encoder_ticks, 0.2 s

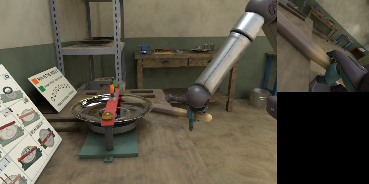R joints -10 47 1 95 -44 76 150, 484 -66 770, -6 -24 -97, -36 -90 24, 51, tips 15 13 125, 21 80 125, 4 80 125, -12 80 122, -27 82 110. Torso joints 569. Base. Camera 754 723 1147, -4 -96 -28, -100 5 -1
1932,2588,2059,3127,1547,2910,3754,51,15,13,125,21,80,125,4,80,125,-12,80,122,-27,82,110,569,0,0,2048

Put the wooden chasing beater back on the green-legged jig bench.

1999,2485,2099,3178,1583,2826,3647,51,14,13,124,21,79,125,4,79,125,-12,80,121,-28,82,109,569,0,0,2048
